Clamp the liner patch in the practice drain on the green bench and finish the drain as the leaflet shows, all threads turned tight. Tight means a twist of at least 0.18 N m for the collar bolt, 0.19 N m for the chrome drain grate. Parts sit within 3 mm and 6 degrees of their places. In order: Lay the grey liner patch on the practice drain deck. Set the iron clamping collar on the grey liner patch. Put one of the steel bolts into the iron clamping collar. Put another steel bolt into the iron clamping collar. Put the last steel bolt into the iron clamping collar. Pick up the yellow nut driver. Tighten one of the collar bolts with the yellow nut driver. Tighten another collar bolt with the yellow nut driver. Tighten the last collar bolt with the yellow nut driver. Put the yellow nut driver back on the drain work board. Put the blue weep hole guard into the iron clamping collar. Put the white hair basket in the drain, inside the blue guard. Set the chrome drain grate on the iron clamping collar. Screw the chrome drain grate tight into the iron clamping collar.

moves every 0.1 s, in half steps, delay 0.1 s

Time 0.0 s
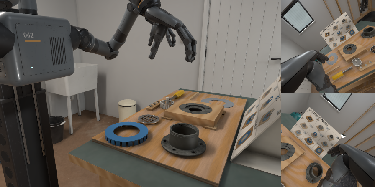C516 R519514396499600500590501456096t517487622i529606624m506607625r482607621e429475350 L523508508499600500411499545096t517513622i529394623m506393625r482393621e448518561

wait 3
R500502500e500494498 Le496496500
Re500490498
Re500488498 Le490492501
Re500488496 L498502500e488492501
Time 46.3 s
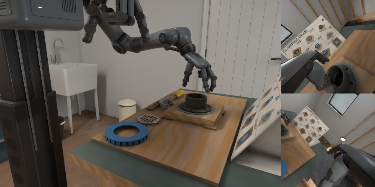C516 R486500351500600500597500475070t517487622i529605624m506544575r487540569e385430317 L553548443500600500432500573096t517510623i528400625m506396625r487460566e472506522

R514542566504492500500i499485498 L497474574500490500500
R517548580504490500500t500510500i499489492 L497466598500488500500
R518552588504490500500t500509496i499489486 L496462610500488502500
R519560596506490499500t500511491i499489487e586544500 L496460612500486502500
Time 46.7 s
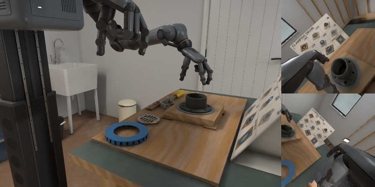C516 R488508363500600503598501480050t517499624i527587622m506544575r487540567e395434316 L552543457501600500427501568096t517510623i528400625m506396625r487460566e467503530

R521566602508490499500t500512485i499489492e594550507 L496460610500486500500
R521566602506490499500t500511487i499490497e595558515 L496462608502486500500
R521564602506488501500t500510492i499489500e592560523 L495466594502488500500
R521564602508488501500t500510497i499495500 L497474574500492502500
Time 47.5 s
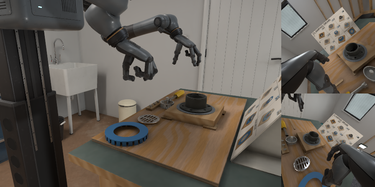C516 R497535407498599513600502496013t517525608i526565609m506544575r487540567e432459326 L551530492500600500418500557096t517510623i528400625m506396625r487460566e453493546

R521566600508488499500t500503500m500500501r500500501
R521564602506488499500t499503501r500500501
R521564602506488499500t500505499i499496499m500500499r500500499
R521566602508490499500t500501500i500501500m500501500r500500499
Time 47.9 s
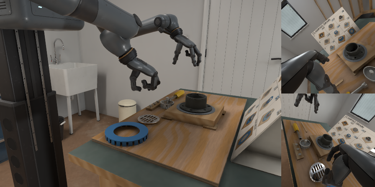C516 R502551432497598518600502506010t517527608i525564609m506544575r487540567e447476345 L551530492500600500418500557096t517510623i528400625m506396625r487460566e453493546

R521568598508490499500t500501500m500501500
R519572594508490499500m500500501r500500501
R519566580506490499500
R513556559504494498500
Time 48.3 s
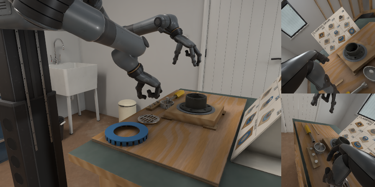C516 R506566454495597523599502513009t517529607i526564609m506544575r487540566e452486364 L551530492500600500418500557096t517510623i528400625m506396625r487460566e453493546

R509536533502496498500
R505516511502498498500
hold
hold
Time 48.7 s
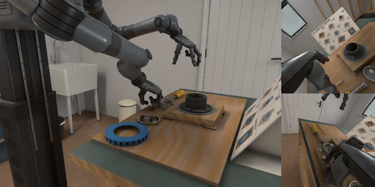C516 R507572461495597525599501516008t517529607i526564609m506544575r487540567e453488369 L551530492500600500418500557096t517510623i528400625m506396625r487460566e453493546

hold
hold
hold
hold
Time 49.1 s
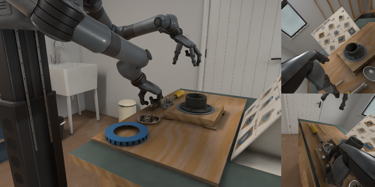C516 R507572460495597525599501516008t517529607i526564609m506544575r487540567e452488369 L551530492500600500418500557096t517510623i528400625m506396625r487460566e453493546

hold
hold
hold
R500506500
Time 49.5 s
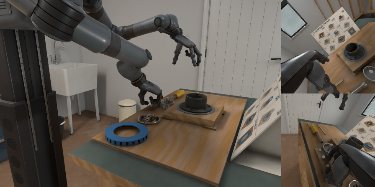C516 R507572460495597525599501516008t517529607i526564609m506544575r487540567e452488369 L551530492500600500418500557096t517510623i528400625m506396625r487460566e453493546

R500512498
R500516498
R502514498
hold
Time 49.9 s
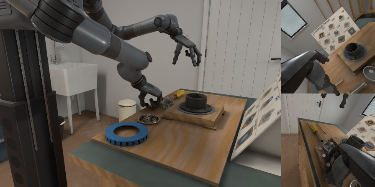C516 R508575460495597525599501516008t517529607i526564609m506544575r487540567e452489370 L551530492500600500418500557096t517510623i528400625m506396625r487460566e453493546

R500502500
Rt500499500
hold
Rt500499501
hold
hold
R498502500t500499501
R500504500
R500506500
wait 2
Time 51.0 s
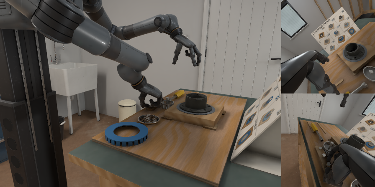C516 R508575460495597525599501516008t517529607i526564609m506544575r487540567e452489370 L551530492500600500418500557096t517510623i528400625m506396625r487460566e453493546

R500504500t500498502
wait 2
R500502500t500503501i500495500
hold
R502502500t500504500
Ri500495500
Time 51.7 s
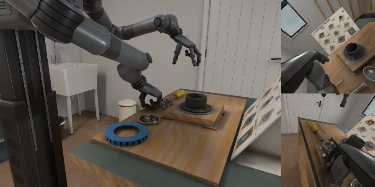C516 R508575460495597525599501516004t518531607i525560609m506544575r487540567e452489370 L551530492500600500418500557096t517510623i528400625m506396625r487460566e453493546

Ri500495500
Rt500497500i500500501
Rt500500499i500499499m500500499r500500499
Rt500502499i500498498m500500497r500500497
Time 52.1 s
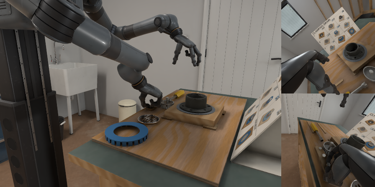C516 R508575460495597525599501516003t518531607i525558609m506544575r487540567e452489370 L551530492500600500418500557096t517510623i528400625m506396625r487460566e453493546

hold
Rt500504500i500497499m500500497r500500497
R500500500m500500497r500500497
Ri500497499m500500497r500500497
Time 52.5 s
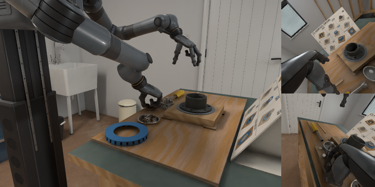C516 R508575460495597525599501516001t517532607i525557608m506544572r487540563e452489370 L551530492500600500418500557096t517510623i528400625m506396625r487460566e453493546

R500498500i500496498m500500497r500500497
R500490500m500500497r500500497
R500476500i500497499m500500497r500501498e501496490
R502456500500502500500t501502499i500498499m500500499e504488482
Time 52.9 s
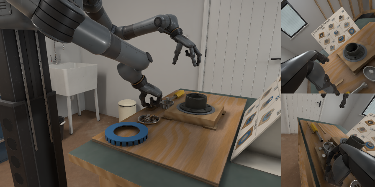C516 R508573460495597525599501516001t517533607i525557609m506544567r487541559e452489369 L551530492500600500418500557096t517510623i528400625m506396625r487460566e453493546

R504438496500504500500r500501501e510478479
R513410491500508500500m500500501e515464473
R522394482500514502500e515458471
R544410462500532502500
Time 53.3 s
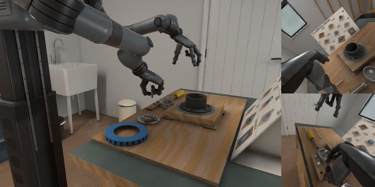C516 R511555458497597525600501510001t517532607i525557609m506544568r487542560e455482363 L551530492500600500418500557096t517510623i528400625m506396625r487460566e453494546

R568438440498548502500
R585470427498560500500
R592490422500566500500t501503499i500497499e520474520
R594504420500568500500t501504499e529462533
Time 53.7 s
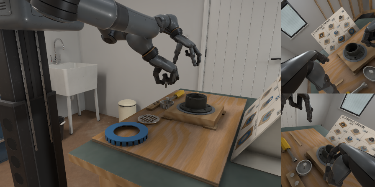C516 R525547446504597524597502475001t517532607i525557609m506544568r487542560e456479363 L551530492500600500418500557096t517510623i528400625m506396625r487460566e453494546

R591512424500564500500i500496498m500500499r500500499e530464545
R570544440500548500500m500500498r500500498e519488552
R544570462500532500500t500504499
R520570480500516498500
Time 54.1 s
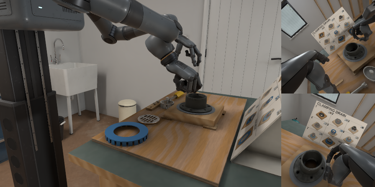C516 R543553431513597521579503438001t518533607i525557609m506544566r487542559e461473371 L551530492500600500418500557096t517510623i528400625m506396625r487460566e453494546

R505550492
R500528498e501504516
R500508500500500500500t501503499i500497499
R500500502t501502499m500500501r500500501
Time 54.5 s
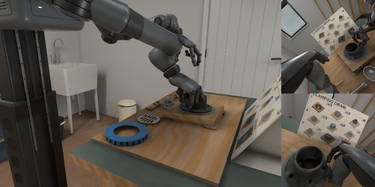C516 R544562430514597521576503435001t517533608i525557609m506544566r487542558e461477378 L551530492500600500418500557096t517510623i528400625m506396625r487460566e453494546

Rm500500502r500500502
hold
Rm500500502
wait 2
R502508502
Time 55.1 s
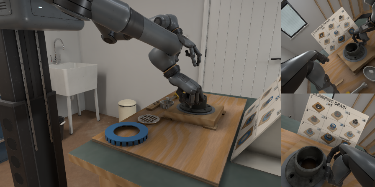C516 R544562430514597521576503435001t517533608i525557609m506544568r487542560e461477379 L551530492500600500418500557096t517510623i528400625m506396625r487460566e453494546

R505516507
R505518507
R504514504
hold
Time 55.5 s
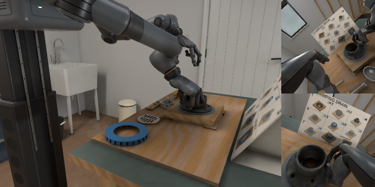C516 R545565431514597521576503435001t517533607i525557609m506544569r487542560e461478382 L551530492500600500418500557096t517510623i528400625m506396625r487460566e453494546

hold
hold
R502498498
R502494498
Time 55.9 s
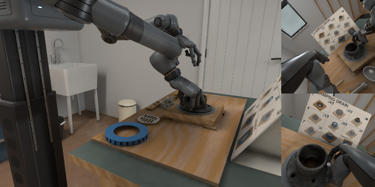C516 R545566431514597521576503435001t517533607i525557609m506544569r487542560e461478382 L551530492500600500418500557096t517510623i528400625m506396625r487460566e453493546

R502500500
R502506500
hold
hold
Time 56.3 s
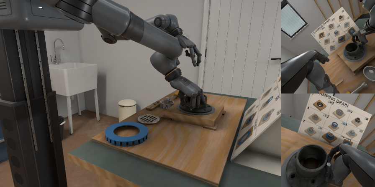C516 R546566431514597521576503435001t517533607i525557609m506544569r487542560e461478383 L551530492500600500418500557096t517510623i528400625m506396625r487460566e453494546

hold
hold
R496498502
R494494501t502504499
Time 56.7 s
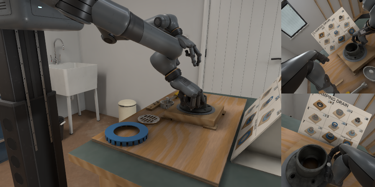C516 R546566431514597521576503435001t517532607i525556609m506544569r487542560e461478383 L551530492500600500418500557096t517510623i528400625m506396625r487460566e453494546

R496498502t502503499m500500499
R498506500t501503499
Rm500499500
Rm500500501
